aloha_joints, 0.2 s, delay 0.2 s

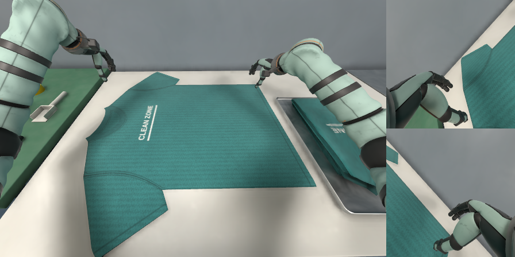R joints 82 56 -35 74 73 -68 43, 779 -260 82, 27 8 -96, 95 12 28, 58, tips 13 4 105, 18 75 105, 4 75 105. L joints 87 55 -23 72 86 -108 55, 729 308 133, 0 0 -100, -100 -1 0, 58, tips 13 -4 104, 17 -75 105, 4 -75 105. Torso joints 92. Base. Head 0 30. Camera 268 0 376, 63 0 -77, 0 -100 0
[1.519, 0.956, -0.403, 1.250, 1.501, -1.879, 0.963, 0.72, 0.013, -0.004, 0.104, 0.017, -0.075, 0.105, 0.004, -0.075, 0.105, 1.431, 0.978, -0.615, 1.292, 1.270, -1.185, 0.748, 0.72, 0.013, 0.004, 0.105, 0.018, 0.075, 0.105, 0.004, 0.075, 0.105, 0.092, 0.000, 0.000, 0.000, -0.002, 0.524]

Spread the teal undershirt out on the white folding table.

[1.518, 0.955, -0.404, 1.249, 1.500, -1.878, 0.963, 0.72, 0.013, -0.004, 0.104, 0.017, -0.075, 0.105, 0.004, -0.074, 0.105, 1.420, 0.956, -0.477, 1.282, 1.382, -1.579, 0.862, 0.72, 0.013, 0.004, 0.105, 0.018, 0.074, 0.105, 0.004, 0.074, 0.105, 0.092, 0.000, 0.000, 0.000, -0.003, 0.525]
